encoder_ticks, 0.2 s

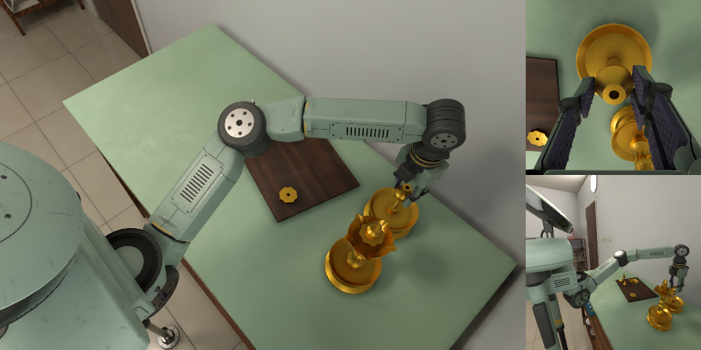R joints -16 113 88 69 71 98 -44, 797 -212 152, 5 -1 -100, -17 -98 0, 39. Torso joints 620. Base. Camera 278 -312 901, 34 40 -85, 75 -66 -1
1862,3337,3050,2829,2854,3159,1544,39,620,0,0,2048

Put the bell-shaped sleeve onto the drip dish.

1861,3336,3050,2831,2854,3157,1542,30,620,0,0,2048
